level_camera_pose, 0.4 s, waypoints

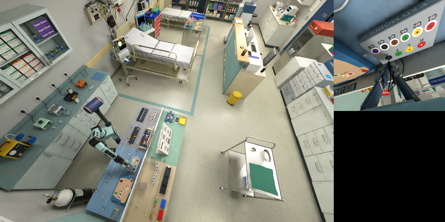R -389 1822 213, 56 77 -31, 47 1 88, 10. Base. Camera 2764, 4 84 54, 100 -5 0
R403955303556577469547501588010 B500500500

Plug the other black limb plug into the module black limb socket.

R403958304555577468547502588005
